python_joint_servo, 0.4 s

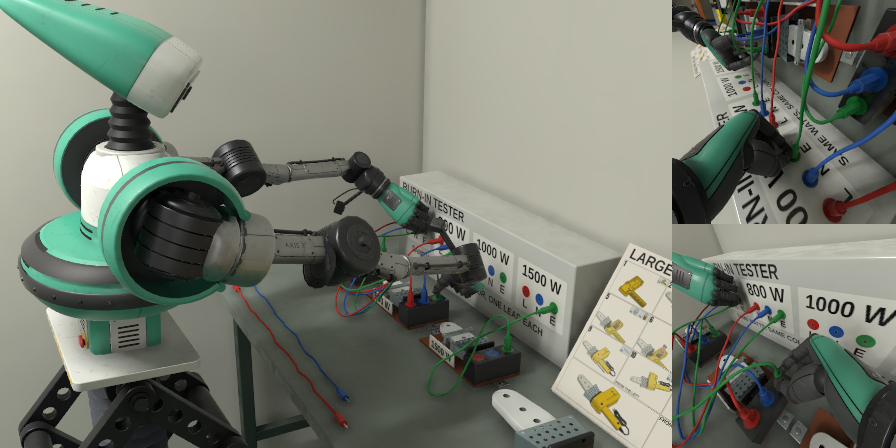R joints 70 -8 -39 11 88 -45 -18, 662 68 877, -20 66 -73, 95 30 1, 0, tips 15 37 124, 17 57 126, 7 45 62, -10 43 56, -22 42 51. L joints 74 18 -33 16 83 -54 -145, 760 291 928, 80 11 -59, 6 96 26, 0, tips 13 -43 122, 17 -53 126, 7 -44 70, -10 -41 62, -22 -40 56. Torso joints 293. Base. Camera -211 -1137 1559, 43 84 -34, 89 -46 -2
right.servo_j([1.222, -0.133, -0.681, 0.188, 1.539, -0.780, -0.313])
right.gripper.move(0.000)
right.move_thumb(0.015, 0.037, 0.124)
right.move_index(0.017, 0.057, 0.126)
right.move_middle(0.007, 0.045, 0.062)
right.move_ring(-0.010, 0.043, 0.056)
right.move_little(-0.022, 0.042, 0.051)
left.servo_j([1.297, 0.319, -0.571, 0.277, 1.442, -0.949, -2.534])
left.gripper.move(0.000)
left.move_thumb(0.013, -0.043, 0.122)
left.move_index(0.017, -0.053, 0.126)
left.move_middle(0.007, -0.044, 0.070)
left.move_ring(-0.010, -0.041, 0.062)
left.move_little(-0.022, -0.040, 0.056)
torso.move(0.293)
base.move(0.000, 0.000, 0.000)

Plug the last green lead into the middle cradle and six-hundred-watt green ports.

right.servo_j([1.214, -0.131, -0.684, 0.191, 1.535, -0.779, -0.312])
right.move_thumb(0.020, 0.072, 0.105)
right.move_index(0.023, 0.020, 0.105)
right.move_middle(0.007, 0.044, 0.063)
right.move_ring(-0.011, 0.043, 0.057)
left.servo_j([1.117, 0.432, -0.531, 0.612, 1.454, -0.894, -2.284])
left.gripper.move(0.014)
left.move_thumb(0.015, -0.026, 0.124)
left.move_index(0.015, -0.068, 0.125)
left.move_middle(0.006, -0.044, 0.074)
left.move_ring(-0.010, -0.041, 0.065)
left.move_little(-0.021, -0.039, 0.059)
base.move(0.000, 0.000, -0.001)
